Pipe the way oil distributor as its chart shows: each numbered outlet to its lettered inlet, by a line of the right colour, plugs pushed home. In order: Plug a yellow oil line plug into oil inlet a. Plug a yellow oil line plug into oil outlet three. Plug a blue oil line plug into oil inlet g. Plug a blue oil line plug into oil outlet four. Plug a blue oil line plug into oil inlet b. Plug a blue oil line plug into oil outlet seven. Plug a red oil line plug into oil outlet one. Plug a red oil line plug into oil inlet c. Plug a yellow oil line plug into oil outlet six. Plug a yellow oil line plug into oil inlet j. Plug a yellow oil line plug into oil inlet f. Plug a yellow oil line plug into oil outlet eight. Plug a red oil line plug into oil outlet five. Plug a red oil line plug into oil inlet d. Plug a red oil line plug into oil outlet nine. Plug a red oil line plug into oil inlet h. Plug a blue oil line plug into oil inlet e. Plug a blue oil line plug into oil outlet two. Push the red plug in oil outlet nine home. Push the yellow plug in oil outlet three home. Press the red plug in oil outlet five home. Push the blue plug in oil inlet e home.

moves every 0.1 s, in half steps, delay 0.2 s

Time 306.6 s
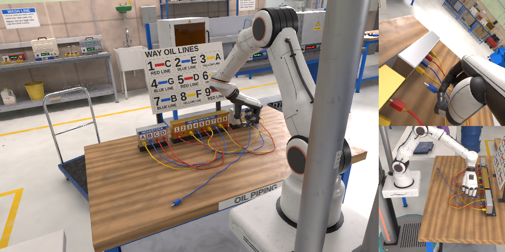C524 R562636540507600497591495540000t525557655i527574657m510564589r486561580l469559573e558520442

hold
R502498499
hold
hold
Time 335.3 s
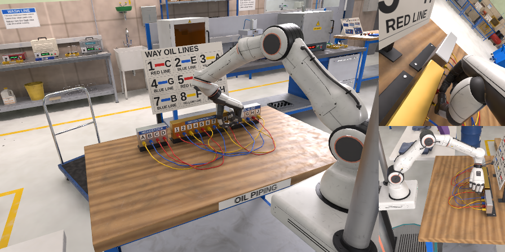C524 R542637542503600493592500538000t523557655i526576657m509561596r486557586l470557577e570530456

R497498514t503509495i502490494r499501497l500501497
Rm500501497r499501497
hold
Rm500502498r500502498l500501498
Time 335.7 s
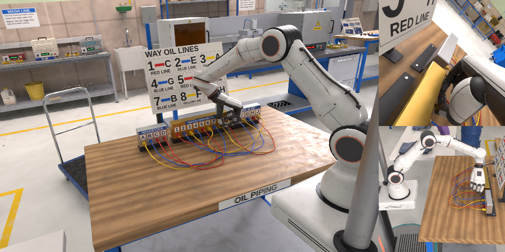C524 R542637544503600493592500538000t523556655i526576658m509562592r486558582l469558574e570531457

R499498506
R499498503t501505498i501495497m500500499r500501500l500501500
R502498499t500501500i500499500m500499501r500499501l500499501
R502498496t500499500i500501500
Rt500498500i500502500
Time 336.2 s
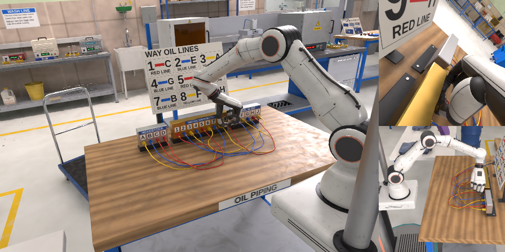C524 R542637544503600493592500538000t524556655i526576658m509563590r486559581l469559573e570531457

Rt500497500i500503500
R502498496t500496500i500503500
R505496492t500494499i499507499m500498504r500499503l501500502
R508494486t500496499m500498510l502496504
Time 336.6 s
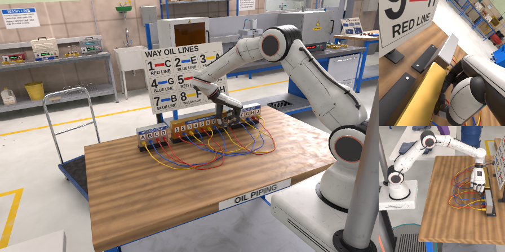C524 R542637544503600493592500538000t524554655i526579658m509563590r486559581l468558573e570530457

R506480475t501498500i500503500m500498510r500499508l501498507
R502462461m500500505r500499506
R477456453i500499500m499500503l501499504
R439470451501500497500m499500503r500500503l501500502
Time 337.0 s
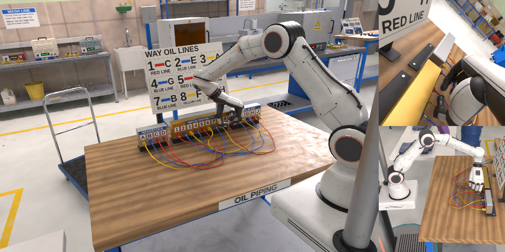C524 R542633539502600494592500538002t524549655i526584657m509561601r486557589l469556580e572526453

R408484452500500496500r500500503l500500503
R398494451500500496500m500501503r500500503l500500502
R401500456500500496500r500500503l500500502
R402502460501500497500
